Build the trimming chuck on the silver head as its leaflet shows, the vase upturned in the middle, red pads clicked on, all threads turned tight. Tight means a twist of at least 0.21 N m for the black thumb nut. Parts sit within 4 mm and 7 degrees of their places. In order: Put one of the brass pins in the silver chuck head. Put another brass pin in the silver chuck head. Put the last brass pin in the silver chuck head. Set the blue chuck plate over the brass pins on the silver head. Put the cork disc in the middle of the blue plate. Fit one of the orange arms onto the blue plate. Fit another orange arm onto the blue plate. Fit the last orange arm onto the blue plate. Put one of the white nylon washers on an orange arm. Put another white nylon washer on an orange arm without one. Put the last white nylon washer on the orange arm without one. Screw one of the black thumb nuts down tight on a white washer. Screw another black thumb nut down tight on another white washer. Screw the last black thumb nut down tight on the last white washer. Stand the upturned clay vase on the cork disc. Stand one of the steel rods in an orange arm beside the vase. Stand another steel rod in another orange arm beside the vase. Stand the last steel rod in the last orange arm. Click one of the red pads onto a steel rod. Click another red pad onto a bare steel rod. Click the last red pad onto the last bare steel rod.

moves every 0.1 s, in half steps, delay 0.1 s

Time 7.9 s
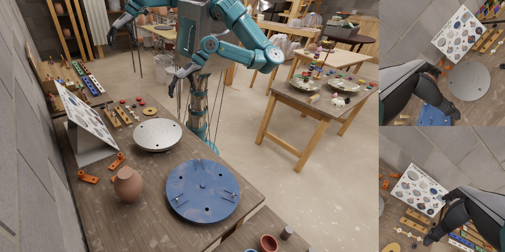C538 R419568496500600500411500455096t515488623i521606624m504606625e417530576 L492602443500600500589500545096t515512623i521394624m504394625e585569459

hold
L501498494500502500500
L503494485500508500500
L510486467500516500500
L515480448500524500500
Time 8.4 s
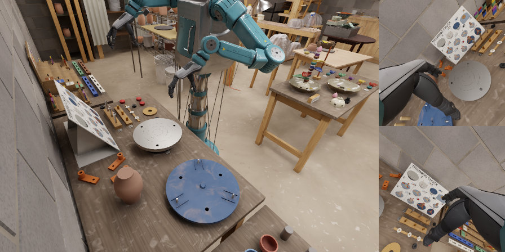C538 R419568496500600500411500455096t515488623i521606624m504606625e417530576 L493601440500600500592500540096t515512623i521394624m504394625e586566458

L516474434500532500500
L519470424500536500500
L517474428500534500500
L516484439500528500500
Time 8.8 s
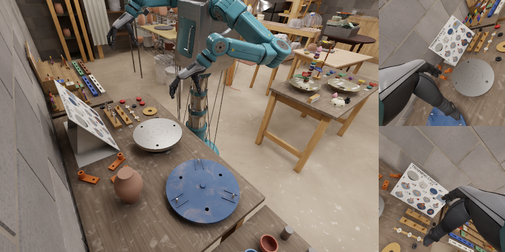C538 R419568496500600500411500455096t515488623i521606624m504606625e417530576 L497595425500600500599500517096t515512623i521394624m504394625e587559452

L511494459498520501500
L505502478498510501500
L503504490500504500500
hold
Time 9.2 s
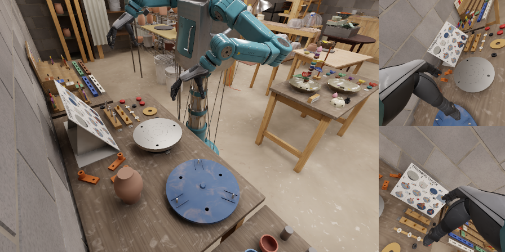C538 R419568496500600500411500455096t515488623i521606624m504606625e417530576 L499595419500600500600500507096t515512623i521394624m504394625e586557450

L500502500
hold
hold
B500503504
B499512513
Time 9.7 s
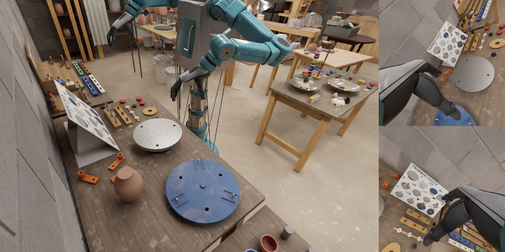C538 R419568496500600500411500455096t515488623i521606624m504606625e417530575 L499595419500600500600500507096t515512623i521394624m504394625e587557450

B497523526
L505502493500500500500 B495535538
B494545549
B492553558
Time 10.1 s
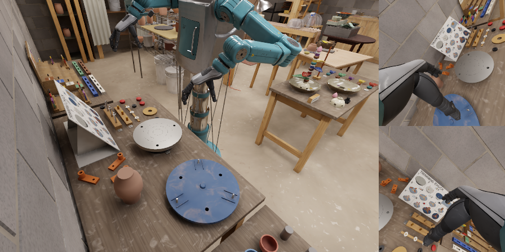C538 R431568478500600500415500447096t515488623i521606624m504606625e424530553 L518595409500600500599500516096t515512623i521394624m504394625e606557446

L502502499 B491558566
B490562570
B490564572
B489563572
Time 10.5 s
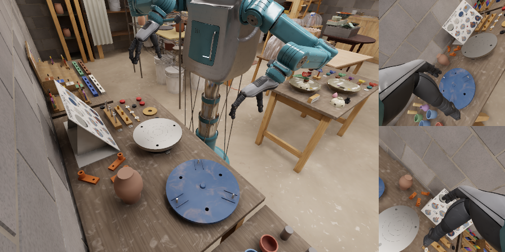C538 R465568440500600500428500431096t515488623i521606624m504606625e444530512 L564595390500600500593500536096t515512623i521394624m504394625e644557446

B490561569
B491556563
B493550556
B494541547
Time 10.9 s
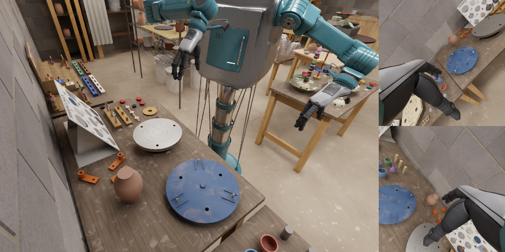C538 R507568411500600500443500418096t515488623i521606624m504606625e470530478 L614595382500600500584500554096t515512623i521394624m504394625e679557453

B496532536
B497521524
B499509511
hold
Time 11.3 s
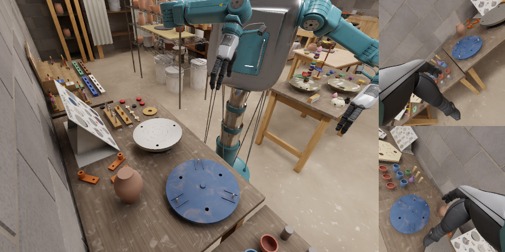C538 R529568400500600500451500413096t515488623i521606624m504606625e482530466 L639595382500600500579500562096t515512623i521394624m504394625e693557457

hold
hold
hold
hold
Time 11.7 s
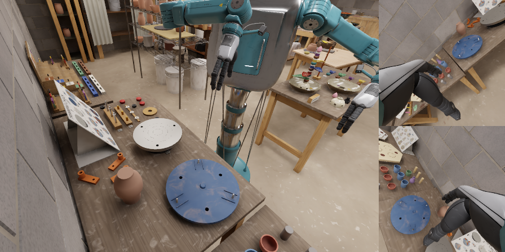C538 R528568401500600500451500413096t515488623i521606624m504606625e481530466 L637595383500600500579500562096t515512623i521394624m504394625e692557457

hold
hold
hold
hold
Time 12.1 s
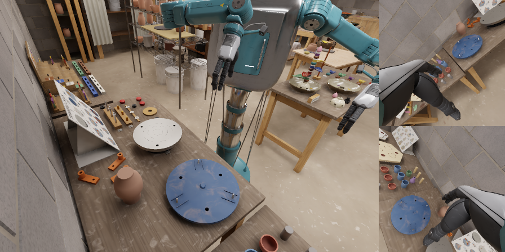C538 R528568401500600500451500413096t515488623i521606624m504606625e482530466 L637595383500600500579500562096t515512623i521394624m504394625e692557457

hold
R500504500e500510500 L500504500
R500514500e503532498 L500512500e496524501
R500524500e503550498 L500524500e491540502
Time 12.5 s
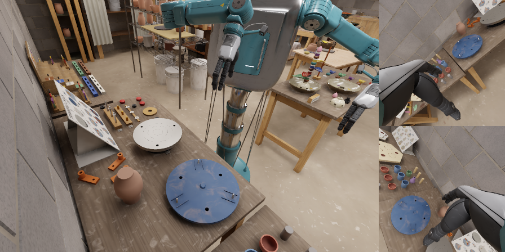C538 R528568401500600500451500413096t515488623i521606624m504606625e482533466 L638596383500600500579500562096t515512623i521394624m504394625e692559457

R500534500e505562496 L500534500e490550500
R499542498e505568496 L500542500e493554501
R500554500e505574496 L500552500e491560502
R500554500e505572496 L499552498e491556502
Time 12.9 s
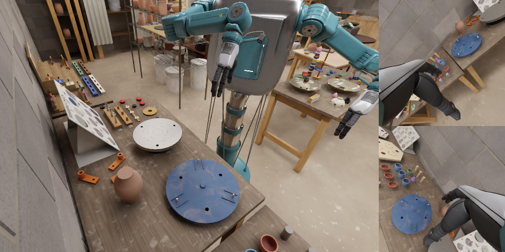C538 R528577401500600500451500413096t515488623i521606624m504606625e483547465 L638604383500600500579500562096t515512623i521394624m504394625e690570458

R500546500e505562496 L500548500e493550501
R500542500e502556496 L500544500e494548499
R502542499e503556495 L500542500e494548499
R500542500e503556495 L500540500e494546499
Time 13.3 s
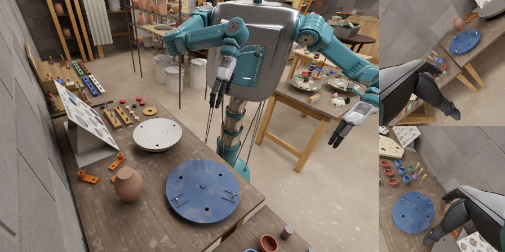C538 R528587401500600500451500413096t515488623i521606624m504606625e483560464 L637614382500600500579500562096t515512623i521394624m504394625e689581458

R500542500e502554496 L500540500e494546499
R500540500e501552494 L500540500e494546499
R500544500e502556493 L500542500e494546499
R500542500e502556493 L500540500e496546498
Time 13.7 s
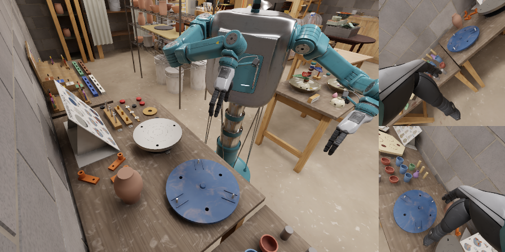C538 R528595401500600500451500413096t515488623i521606624m504606625e484571463 L638623382500600500579500562096t515512623i521394624m504394625e688591458

R500542500e502558493 L500542500e494548499
R499542498e502558493 L500544500e494548499
R500544500e504558492 L500544500e494548499
R500544500e504560492 L500544500502500499500e494548499
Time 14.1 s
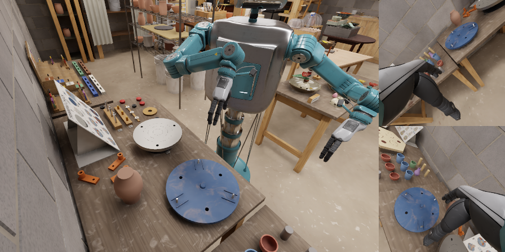C538 R528605401500600500451500413096t515488623i521606624m504606625e484584462 L637632382500600500579500562096t515512623i521394624m504394625e687601458

R500542500e504558492 L500542500e494548499
R500544500e504558492 L500544500e493548501
R500542500e505558491 L500542500e494548502
R500542500e505560491 L500540500e494548502
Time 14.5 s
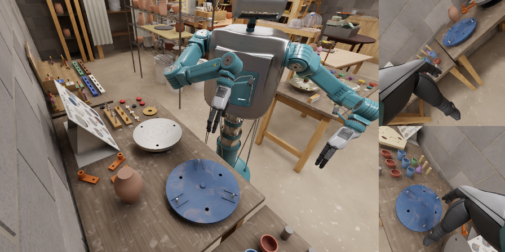C538 R528614401500600500451500413096t515488623i521606624m504606625e485596460 L638641383501600501579499562096t515512623i521394624m504394625e685611458

R500538500e501552489 L500538500e493548501
R501532502e496538485 L500534500e493546501
R501524502e492522486 L500524500498500501500e496538501
L500512500e496524501
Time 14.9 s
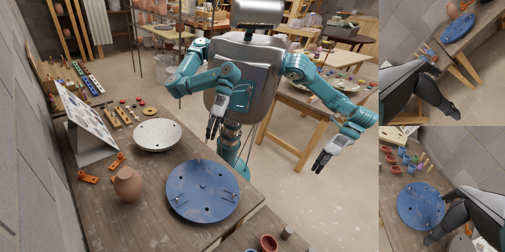C538 R528621401500600500451500413096t515488623i521606624m504606625e484605458 L638649382500600500579500562096t515512623i521394624m504394625e684621458

hold
hold
hold
hold
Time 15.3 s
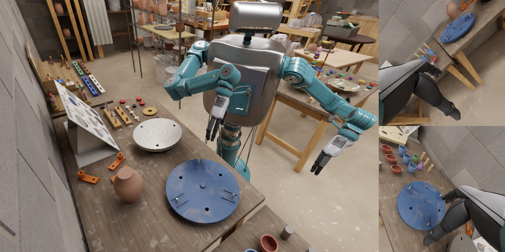C538 R528622401500600500451500413096t515488623i521606624m504606625e484605457 L638649383500600500579500562096t515512623i521394624m504394625e683622458

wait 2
Ri501500500
Ri502500500m501500500
Rm502500500
Rm502500500
Ri501500500
hold
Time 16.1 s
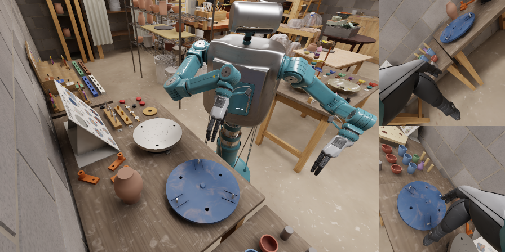C538 R528622401500600500451500413096t515488623i524605624m506606625e484605457 L638650382500600500579500562096t515512623i521394624m504394625e683622458

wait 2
R491502507t500504501i500492501m500495500e487498506
R480506516t500510501i500487501m500489500e470494513
R461510531500498500500t500511501i500486500m500488500e445488528
R443514544500496500500t500513500i500489500m500488500e424480542
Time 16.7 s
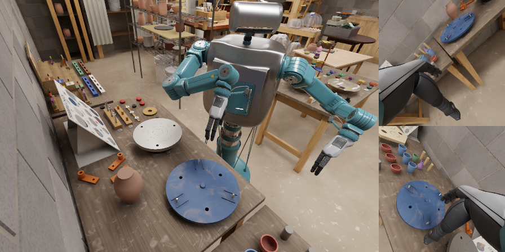C538 R525623403500600500452500412086t515495624i524595626m506599625e478604460 L638650382500600500579500562096t515512623i521394624m504394625e683622458

R426516555500496500500t500512500i500488500m500488500e405470560
R417518563502496499500t500512500i500487500m500488500e397460576
R412518566502494499500t500512500i500488500m500488500e401456591
R414518568t500511500i500495500m500488500e414472601
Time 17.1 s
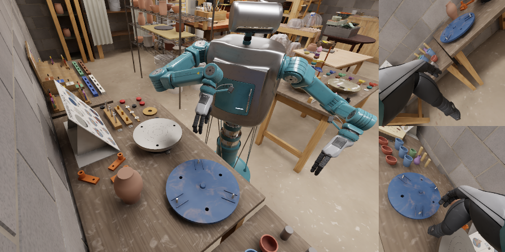C538 R510626415500600499454499411057t515510624i524579625m506584625e457596476 L637650382500600500579500562096t515512623i521394624m504394625e683622458

R414518568502496499500t500509500i500496500m500495500e428492610
R414520568503496500500t500503500m500495500e439498617
R412520566501494502500t500503500e451500625
R414520565500494500500t500505499i500497499m500496499e463500634
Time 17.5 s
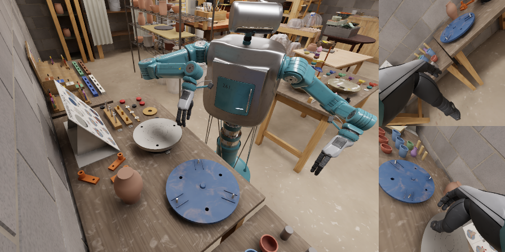C538 R491630430500600500458500409040t515519624i524574625m506575625e443595501 L637650382500600500579500562096t515512623i521394624m504394625e683622458

R412520566500496500500t500501500i500499500m500499500
R414518568500496500500
R414518568500496500500i500501500
R412520566502496499500i500501500m500501500
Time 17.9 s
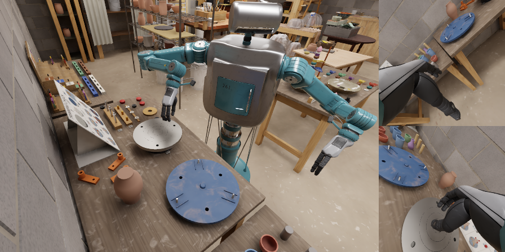C538 R473634444500600499461499408037t515521624i524573625m506573625e440591531 L637650382500600500579500562096t515512623i521394624m504394625e683622458

R412520566503496500500
R412518566501496502500
R414518568500496500500
R412520566500496500500
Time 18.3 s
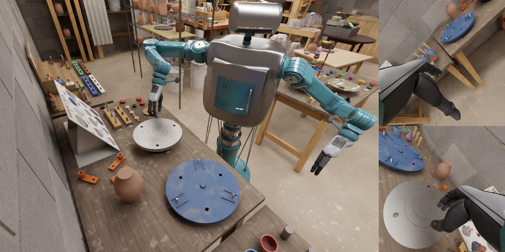C538 R454638458500600500464500407038t515520624i524573625m506574625e446581554 L638650382500600500579500562096t515512623i521394624m504394625e683622458

R412520566500496500500
R412520566500494500500
R414518568
R414518568500496500500e522482528
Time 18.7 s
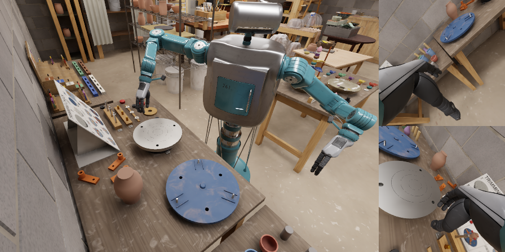C538 R436643472500600500468500405038t515520624i524573625m506574625e453573565 L638650382500600500579500562096t515512623i521394624m504394625e683622458

R414520565500494500500e515490519
R414520565500494500500e509498511
R414520568501496502500e506504508
R414518568501494502500e501516504
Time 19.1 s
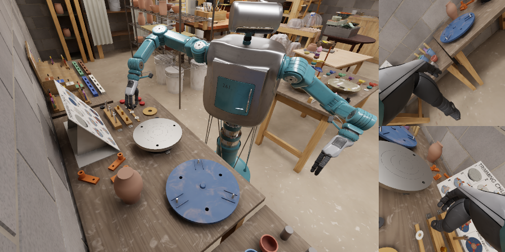C538 R418647486501600500471500404038t515520624i524573625m506574625e455572568 L637650382500600500579500562096t515512623i521394624m504394625e683622458

R415518567500494500500
R414518565500494500500
R417522566
R420522560501496502500
